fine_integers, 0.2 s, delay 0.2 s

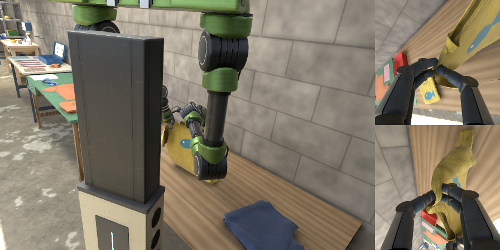R 529 -59 318, 53 1 -85, -83 20 -52, 0, tips 0 -6 141, 12 7 144, -12 7 144. L 522 117 315, 71 0 -71, -62 -48 -62, 0, tips 0 4 141, 12 -7 144, -12 -7 145. Base. Camera -633 -384 850, 87 31 -39, 36 -93 7
52881,-5933,31804,-16819,20635,-4783,0,0,-580,14141,1152,716,14379,-1151,690,14403,52202,11681,31532,-22280,13255,-9246,0,0,419,14101,1152,-709,14419,-1151,-749,14471,0,0,0

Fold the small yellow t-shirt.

59944,-6153,36765,-16327,20034,-5476,0,0,1309,13043,1152,-859,13590,-1152,-887,13614,59415,11568,36653,-21436,12985,-10029,0,0,-1466,12996,1151,891,13614,-1152,948,13632,-5,-4,-2
